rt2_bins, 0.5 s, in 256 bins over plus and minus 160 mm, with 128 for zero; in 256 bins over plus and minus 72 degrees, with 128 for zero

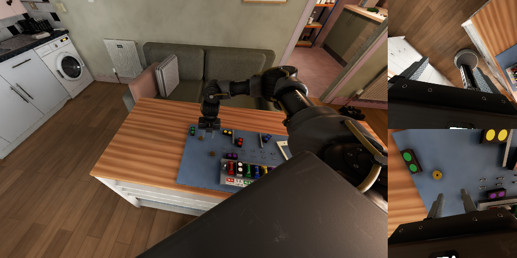R 510 -341 104, -1 0 -100, -56 -83 1, 40. L 463 432 568, 0 0 -100, 0 -100 0, 110. Base. Head -29 50. Camera 118 -37 739, 57 -31 -76, -48 -88 0

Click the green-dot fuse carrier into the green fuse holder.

0 208 146 112 129 128 131 162 128 128 128 128 128 128 0 128 128 128 128 128
